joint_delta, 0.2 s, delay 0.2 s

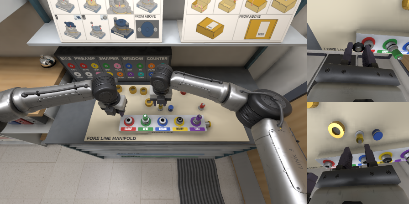R joints 81 19 -87 90 82 -90 70, 539 -31 97, 0 0 -100, 0 -100 0, 35. L joints 91 41 -98 112 88 -83 65, 476 159 117, 0 0 -100, -11 -99 0, 29. Torso joints 291. Base. Head 0 59. Camera 228 0 605, 52 0 -85, 0 -100 0

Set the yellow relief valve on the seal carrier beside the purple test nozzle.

R491503493483489514482500 L495458504535497494639471 B500500500 E500500
